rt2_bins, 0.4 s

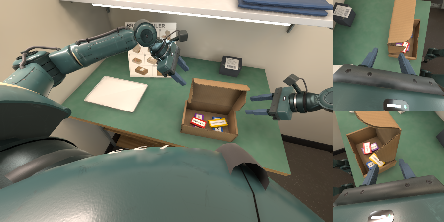R 539 -142 159, 21 70 -69, 98 -11 18, 58. L 513 140 232, 30 -57 -76, -95 -19 -23, 59. Base. Head 24 53. Camera 96 30 570, 54 24 -80, 41 -91 0

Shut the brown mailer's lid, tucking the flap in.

0 96 119 117 127 142 48 130 138 68 153 157 136 130 110 128 128 128 128 128
